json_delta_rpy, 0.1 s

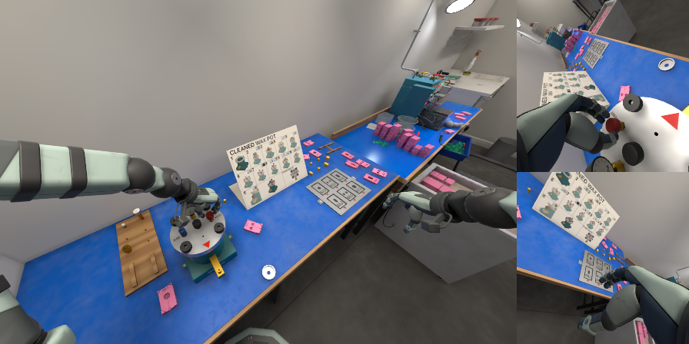R 442 -363 1078, 0 -1 -100, 98 17 0, 65, tips 13 1 105, 20 78 106, 6 78 106, -8 34 56. L 444 194 1029, -3 17 -98, -68 72 15, 25, tips 13 -23 103, 19 -60 105, 5 -61 104, -8 -34 55. Base. Camera 136 7 1501, 74 6 -67, 8 -100 0

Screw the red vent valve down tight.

{"left": {"position": {"x": 0.2, "y": -1.1, "z": 0.5}, "rotation": {"roll": 0.0, "pitch": -1.6, "yaw": 11.2}, "grip": 0.40}}
